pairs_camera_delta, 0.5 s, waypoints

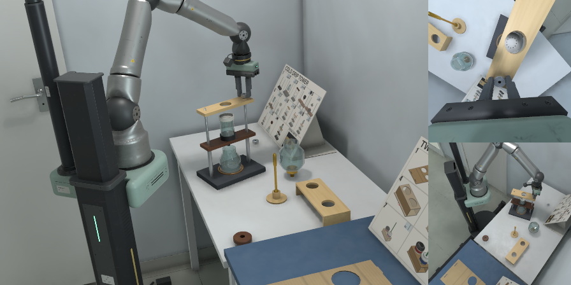R 110 -180 1941, 9 91 42, -86 -14 49, 26. Base. Camera 954, -9 -91 -41

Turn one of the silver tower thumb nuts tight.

position x=+0 y=+1 z=-1 grip=+14
